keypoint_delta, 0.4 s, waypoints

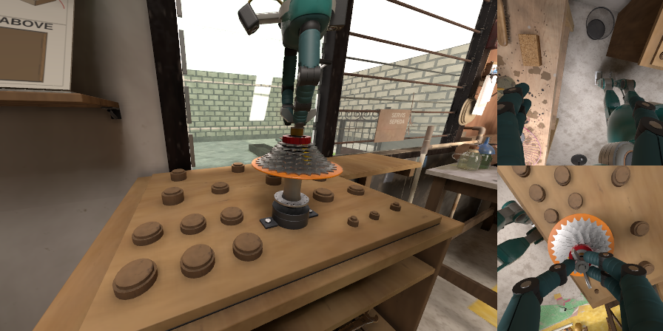R 70 -4 253, 0 100 0, 9 0 100, 12, tips 0 -15 146, 12 12 146, -12 16 146. L -419 -180 -101, 0 100 0, 87 0 50, 126, tips 0 75 145, 12 -74 147, -12 -74 147. Base. Head -30 16. Camera 181, 0 27 96, 100 0 0

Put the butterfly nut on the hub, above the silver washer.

R500497501497501471503501531t500483499i500518500m500516500 L500500500 B500500500
